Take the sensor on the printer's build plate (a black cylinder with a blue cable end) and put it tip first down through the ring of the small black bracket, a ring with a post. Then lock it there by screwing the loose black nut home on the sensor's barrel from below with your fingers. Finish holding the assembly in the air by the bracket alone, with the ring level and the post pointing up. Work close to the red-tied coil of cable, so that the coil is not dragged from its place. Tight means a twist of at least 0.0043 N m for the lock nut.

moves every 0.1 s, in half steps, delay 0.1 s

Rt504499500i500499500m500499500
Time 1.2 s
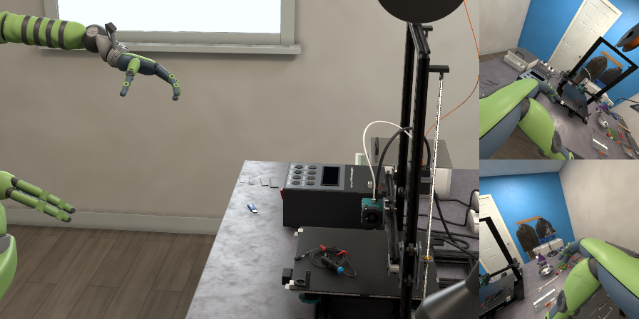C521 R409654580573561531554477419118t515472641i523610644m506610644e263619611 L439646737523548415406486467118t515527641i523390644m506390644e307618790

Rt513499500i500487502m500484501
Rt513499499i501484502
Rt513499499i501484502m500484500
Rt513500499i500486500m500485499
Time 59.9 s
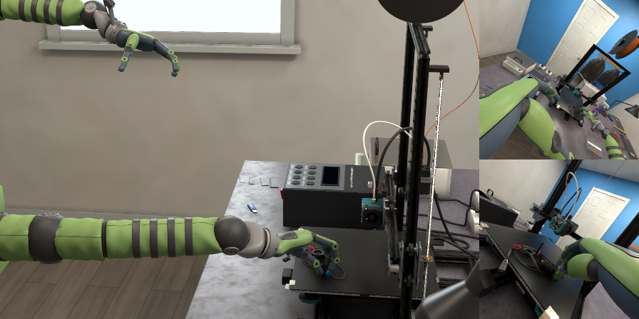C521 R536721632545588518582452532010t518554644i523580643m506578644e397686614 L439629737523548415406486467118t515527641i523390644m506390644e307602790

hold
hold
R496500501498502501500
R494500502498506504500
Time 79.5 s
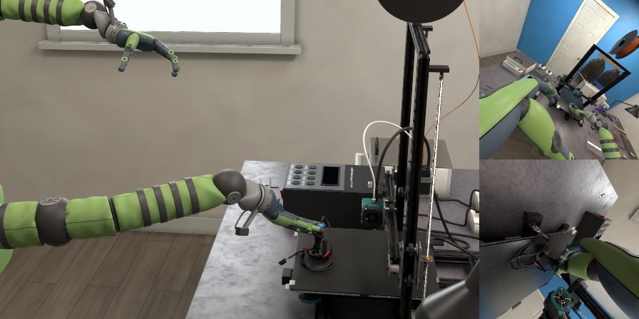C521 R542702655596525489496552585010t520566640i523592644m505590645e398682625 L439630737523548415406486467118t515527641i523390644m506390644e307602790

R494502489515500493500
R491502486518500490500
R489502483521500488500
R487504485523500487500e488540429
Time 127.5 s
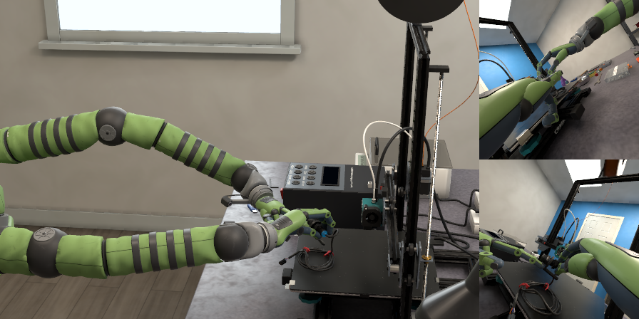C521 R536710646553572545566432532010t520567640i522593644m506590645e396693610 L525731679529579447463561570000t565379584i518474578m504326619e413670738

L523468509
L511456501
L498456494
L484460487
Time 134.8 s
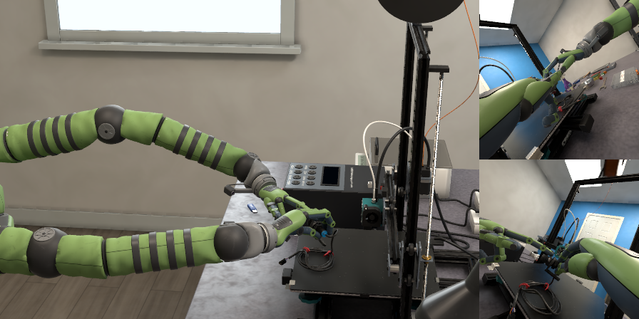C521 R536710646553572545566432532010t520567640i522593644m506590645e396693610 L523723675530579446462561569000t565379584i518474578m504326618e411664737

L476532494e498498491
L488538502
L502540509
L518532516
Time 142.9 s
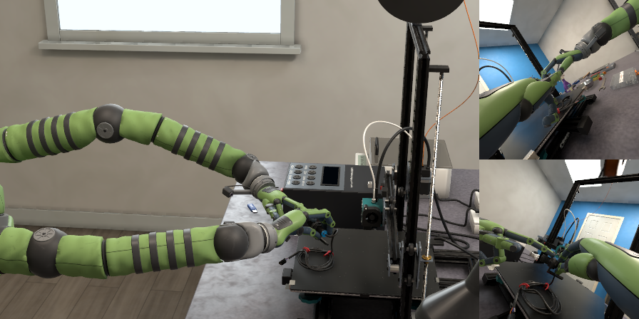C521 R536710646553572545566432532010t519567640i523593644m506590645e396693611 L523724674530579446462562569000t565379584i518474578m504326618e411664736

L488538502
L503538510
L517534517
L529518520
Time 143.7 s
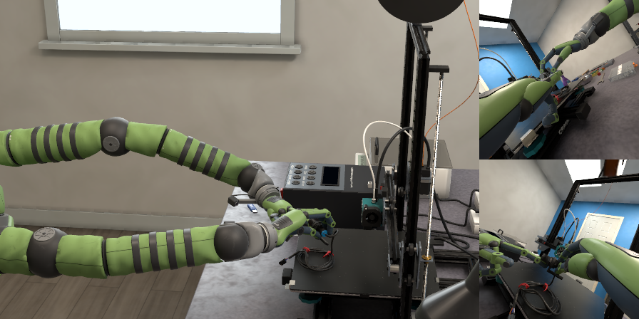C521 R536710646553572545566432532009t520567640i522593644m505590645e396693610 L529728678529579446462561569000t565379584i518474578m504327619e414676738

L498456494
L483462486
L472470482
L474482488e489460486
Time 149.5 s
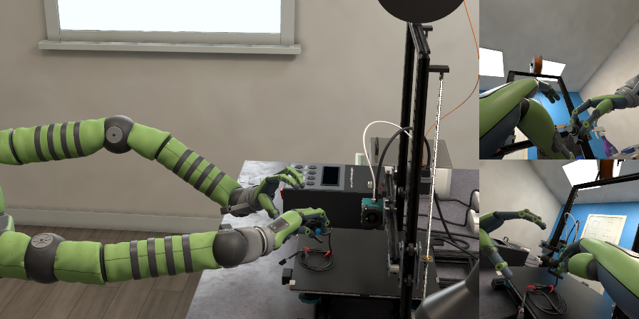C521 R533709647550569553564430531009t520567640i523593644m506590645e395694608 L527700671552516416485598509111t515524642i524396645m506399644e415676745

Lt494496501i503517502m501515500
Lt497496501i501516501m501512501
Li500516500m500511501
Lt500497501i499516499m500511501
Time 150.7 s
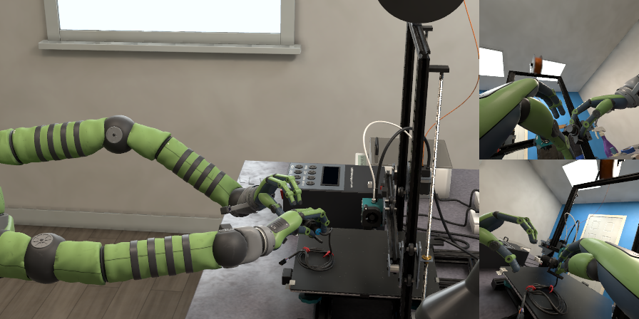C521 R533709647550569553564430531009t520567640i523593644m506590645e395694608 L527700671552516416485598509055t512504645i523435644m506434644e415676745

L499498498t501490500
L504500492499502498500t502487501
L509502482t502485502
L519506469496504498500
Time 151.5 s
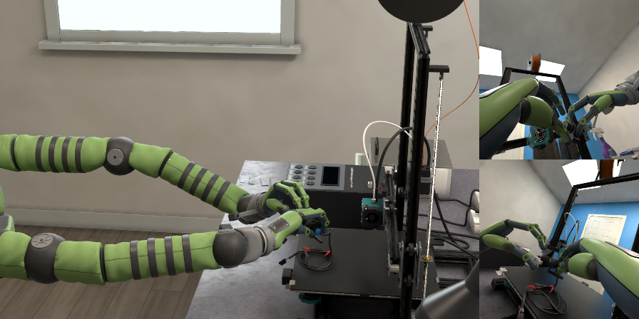C521 R533709647550569553564430531009t520567640i523593644m506590645e395694608 L532701663549514414486599508035t515484647i523435644m506434644e416692737

L508500478
hold
hold
hold
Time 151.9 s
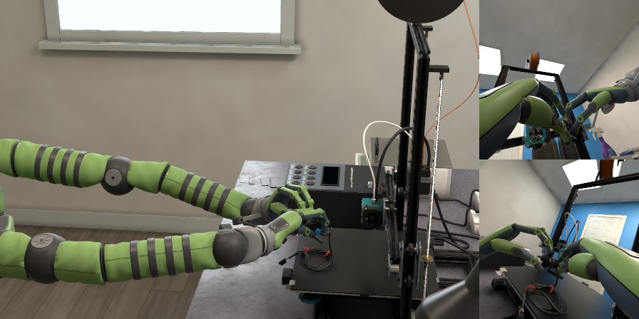C521 R533709647550569553564430531009t520567640i523593644m506590645e395694608 L533702661549514414486599507035t515484647i523435644m506434644e415702733

hold
hold
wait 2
L491496502
hold
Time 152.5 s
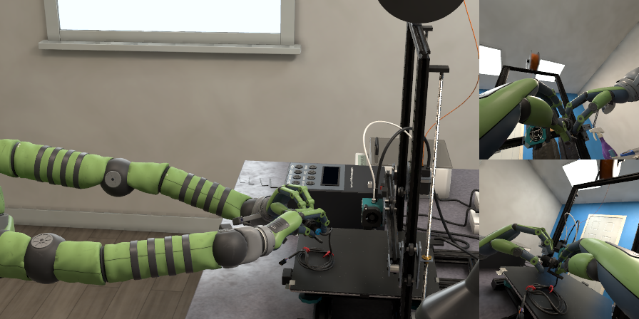C521 R533709647550569553564430531009t520567640i523593644m506590645e395694608 L533702661550513414486599507035t515484647i523435644m506434644e415701733

hold
hold
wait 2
L494498502
Lt500492500i500508500m500508500
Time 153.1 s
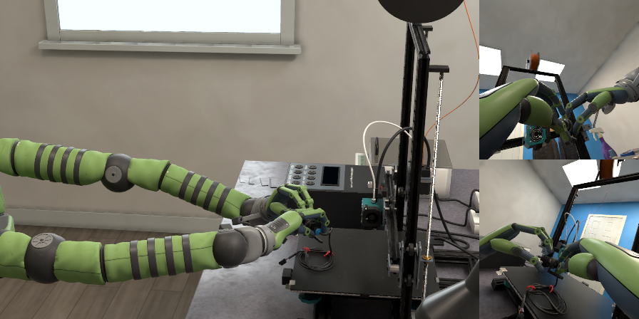C521 R533709647550569553564430531009t520567640i523593644m506590645e395694608 L533702661550513414486599507034t515484647i523435644m506435644e415699734

Lt500481500i501511498m500510498
Lt501481499i500511497m500511497
Lt501481499i499511496m499511496
Lt501480498i498512496m499511496
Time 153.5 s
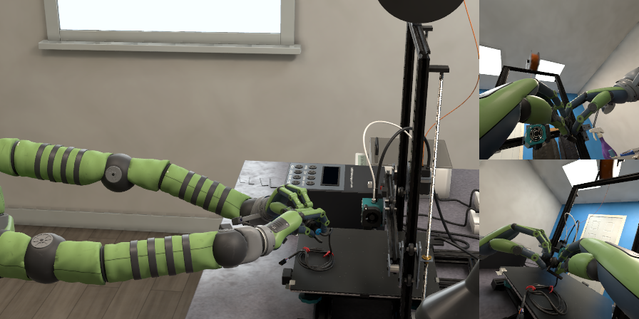C521 R533709647550569553564430531009t520567640i522593644m505590645e395694608 L533702661550513414486599507013t515472647i525444643m506443643e415699734

R496498501 Lt500478498
Li497512494
Lt500481499m500511495
Lt501481499i497512495
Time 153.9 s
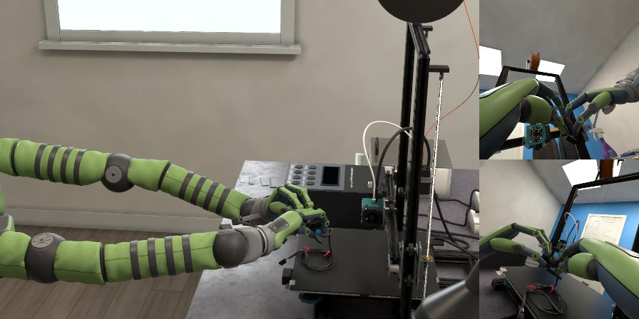C521 R533709647550569553564430531009t520567640i522593644m505589645e396695608 L533702661550513414486599507011t514470647i525445642m505443643e415699734

Lt502481498
hold
hold
hold
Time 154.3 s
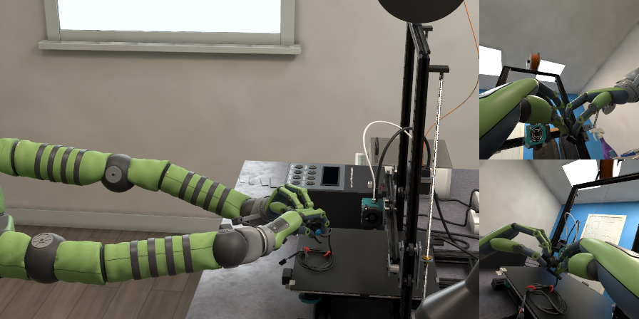C521 R533709647550569553564430531009t520567640i522593644m505589645e396695608 L533702661550513414486599507011t514470646i525445642m505443643e415699734

Rt498484504i500509500m500509500
Rt496475505i499514498m500516500
Rt496473505i499516498m500516500
Rt497483502i500511499m500513499
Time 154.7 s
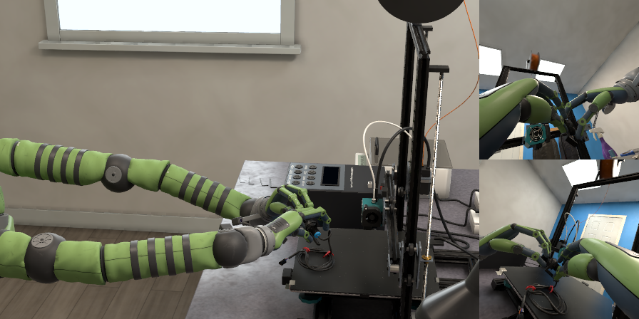C521 R533709647550569553564430531045t517545645i521606643m505604645e396694608 L533702661550513414486599507010t513469646i525445642m506443644e415699734

Rt499497501i501502501m500504499
Rt500504500i502497501m500500499
Ri501496501m501497499
hold
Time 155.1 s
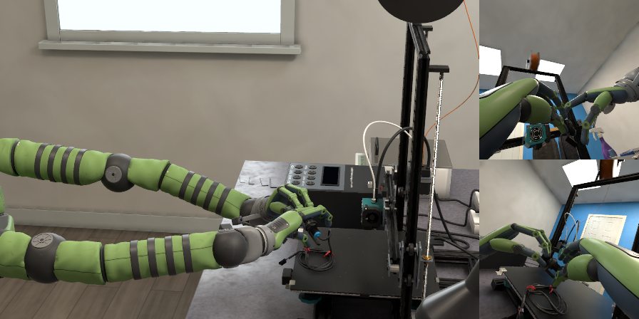C521 R533709647550569553564430531048t516544645i523607644m506606644e395694608 L533702661550513414486599507010t513469646i525445642m506443644e415699734

Ri500499500
Ri500499500
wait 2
R491488495e496508485 Le497508500
R483476488
R472462476499500498500
R467452473499500496500
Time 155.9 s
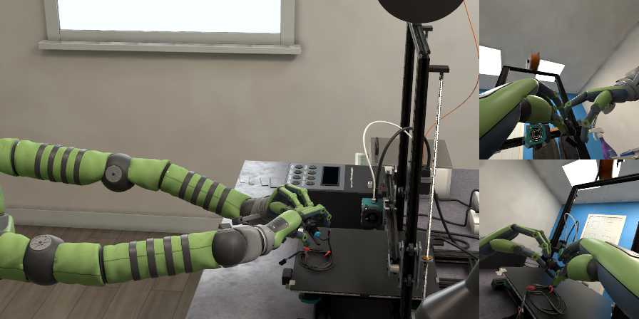C521 R532708646550569552564430531047t516544645i523606644m506606644e394695603 L533702661550513414486599507010t513469646i525445642m506443644e415699734

R468458474500500490500
R475466482499500483500
R481478490499500477500 L497496503497500505500
R485482494497498474500 L497496503493500514500
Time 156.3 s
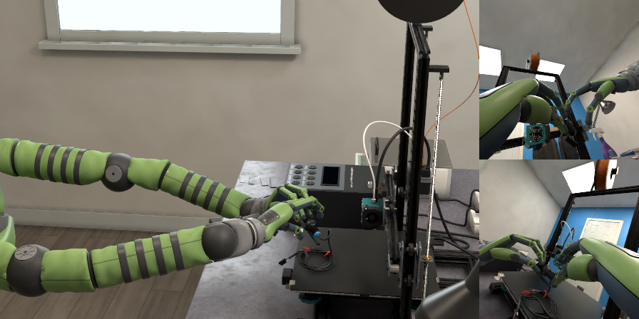C521 R528701642554566552560426531047t516544645i523606644m506606644e390696592 L533702661550513414486599507010t513469646i525445642m506443644e415699734

R488486495498498473500 L498496504488500523500
R488486495498498473500 L498496504484500531500
R488488495500500474500 L501496504481500537500
R488486495498500476500 L503496503479500541500e498452507
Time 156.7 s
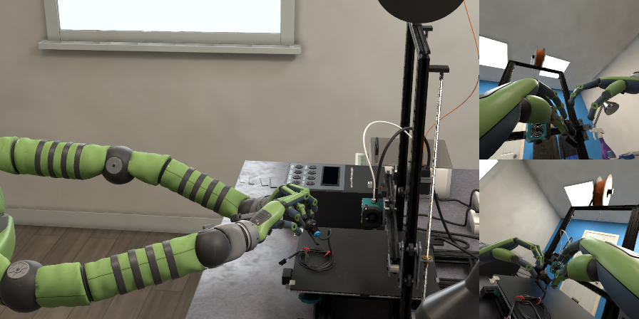C521 R526699641563558551548419533047t516544645i523606644m506606644e387703589 L533702662548514413473596500010t513469646i525445642m506443644e416691737

R488486495497500474500e494550502 L503494503479500543500
R488486495497500474500 L501496502480498545500
R489492496499500477500 L501498504482498544500
R492490496500500482500 L503498503482498544500
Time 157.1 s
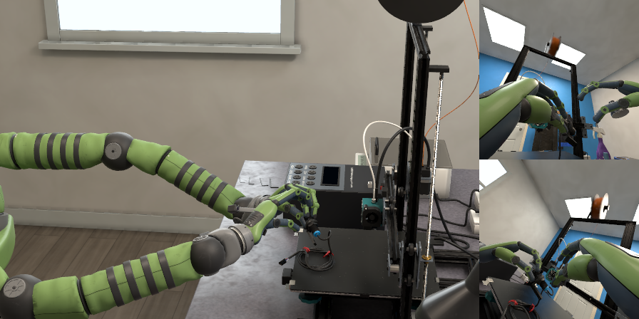C521 R525696639572548550535413534047t516544645i523606644m506606644e386711588 L534702662544515412447584488010t513469646i525445642m506443644e415682739

L501496504482498544500
L503498503482498544500
L501496504482496544500
L501498502483496545500
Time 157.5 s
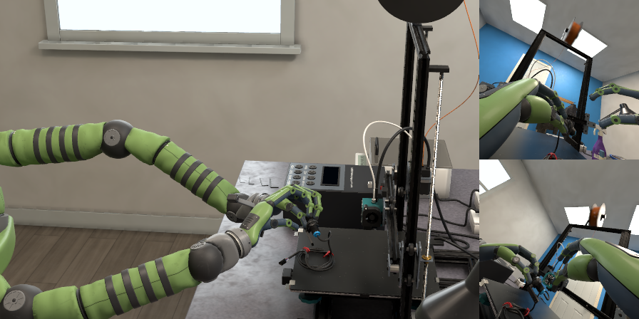C521 R525695639574545550530411534047t516544645i523606644m506606644e386713589 L535702662541516410429567479010t513469646i525445642m506443644e415675741

L500496503483496545500
L500498503483496545500
L500498503482494544500
L500498503482494544500
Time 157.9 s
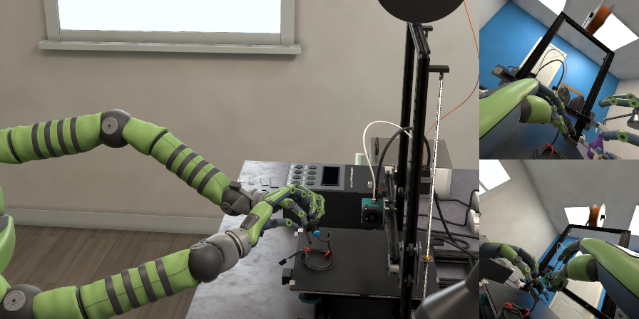C521 R525695639574545551530411534047t516544645i523606644m506606644e386713589 L535702662539517410416547472010t513469646i525445642m506443644e413669744

L498498501482494544500
L500498503484492544500
L498498501484492544500
L498498501483492545500
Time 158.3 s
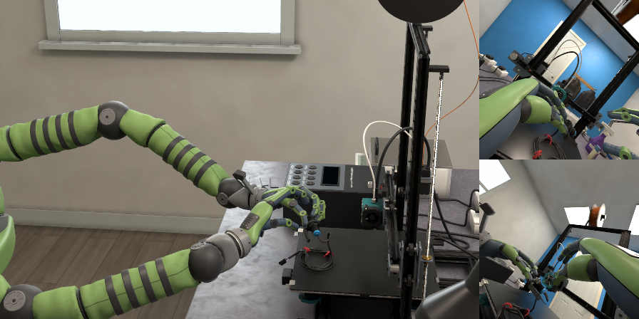C521 R525695639574545551530411534047t516544645i523606644m506606644e386713589 L535702663538518409408518465010t513469646i525445642m506443644e412664745

L498498501482492544500
L497500500482492544500
L496500501482490544500e490476482
L496498501482490544500
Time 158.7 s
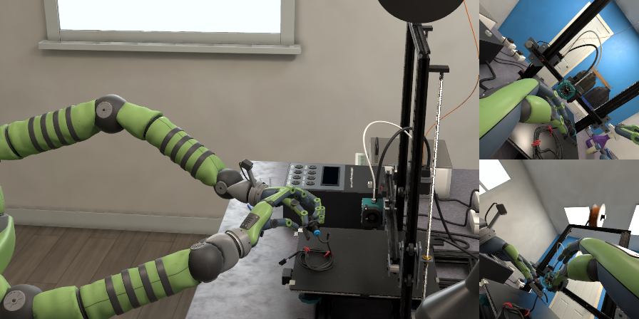C521 R525695639574545551530411534047t516544645i523606644m506606644e386713589 L535702663538518409408494460010t513469646i525445642m506443644e411660744

L494498499482490544500
L496500501482488544500
L494500499482488544500
L494498499482488544500e500500497
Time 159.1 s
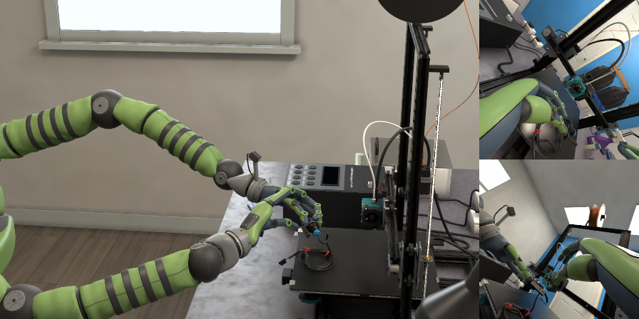C521 R525695639574545551530411534047t516544645i523606644m506606644e386713589 L535703663539517410416467457010t513469646i525445642m506443644e409656742

L494498499482488544500
L494500502480488542500e510520515
L494500502479486543500e512528518
L493500501479486543500
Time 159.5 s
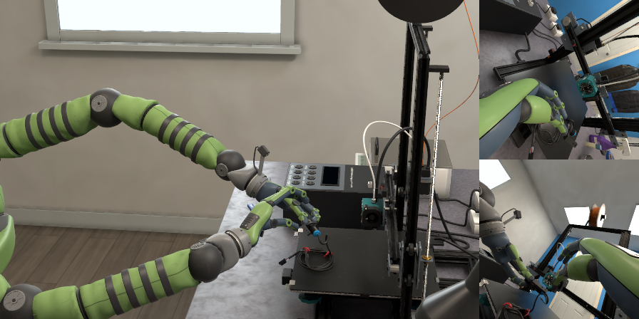C521 R525695639574545551530411534047t516544645i523606644m506606644e386713589 L534703662541517410430443457010t513469646i525445642m506443644e410657744

L493498501479486543500e514538514
L492498499478486542500
L492500499478486542500
R498498501 L492496499476486540500e513538497
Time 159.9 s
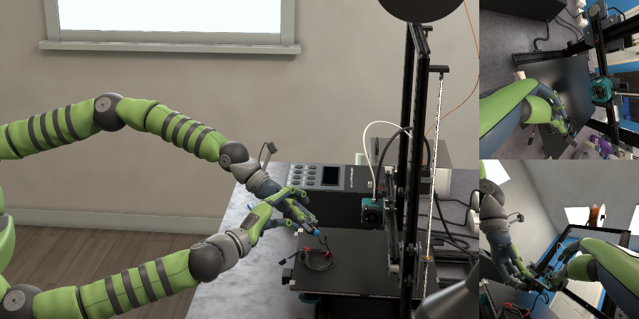C521 R525695639574545551530411534047t516544645i523606644m506606644e386713589 L534703662545517412453421461010t513469646i525445642m506443644e411662745

R500500503 L490498498475488542500
R504502505 L492500499475488542500
R508504509 L492498499475486542500
R509504508 L490498498475486539500e509538477
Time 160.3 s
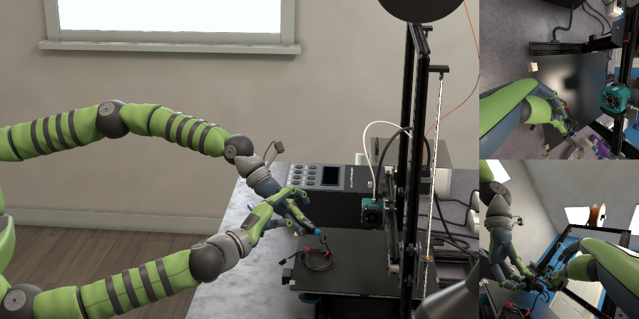C521 R526696640574545551530411534047t516544645i523606644m506606644e386713590 L533703662547515413477407471010t513469646i525445642m506443644e413667744

R509504508 L489496496475486539500e509542477
R509504508 L490498498475488536500
R509504511 L493498498479490531500
R508504509 L494500499484492524500
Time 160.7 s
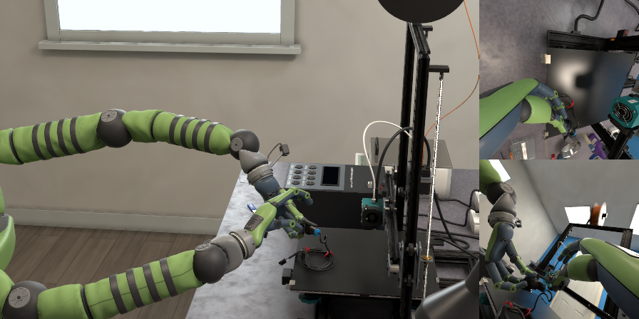C521 R527697641574545551530411534047t516544645i523606644m506606644e388713593 L532703661551514415497402482010t513469646i525445642m506443644e414672741

hold
hold
R498498501 L494496499498500501500
hold
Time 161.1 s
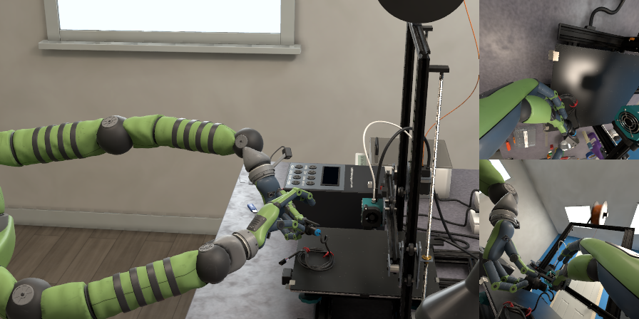C521 R528698642574545551530411534047t516544645i523606644m506606644e389713595 L532703661552514415505401487010t513469646i525445642m506443644e414674739

hold
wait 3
R498496501 L495498504
hold
hold
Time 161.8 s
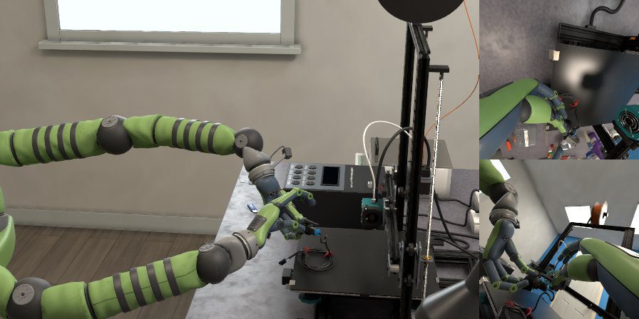C521 R529698642574545551530411534047t516544645i523606644m506606644e389713595 L532703661552514415505401487010t513469646i525445642m506443644e414674740

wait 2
R504500507498502501500
R509504514497504505500
R515510521495506507500
R518512522496508508500
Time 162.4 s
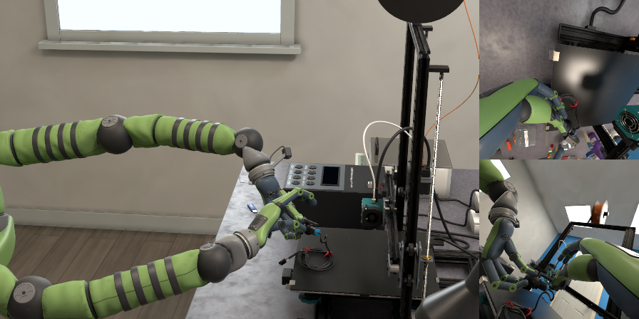C521 R530698643574546549532412535047t516544645i523606644m506606644e390711596 L532703661552514415505401487010t513469646i525445642m506443644e414674740

R517512517497508505500
R513508515498504504500
R512506511
R509506508
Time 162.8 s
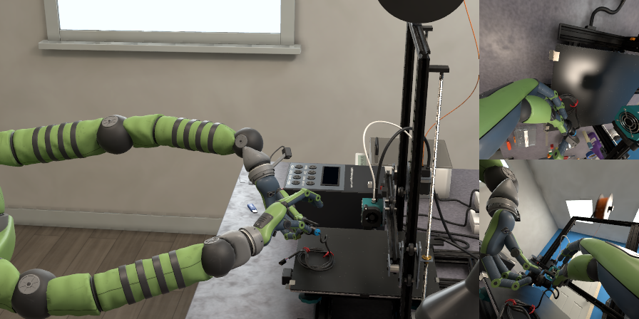C521 R533700646574549546536414535047t516544645i523606644m506606644e391709599 L532703661552514415505401487010t513469646i525445642m506443644e414674740

hold
R501502504
hold
hold
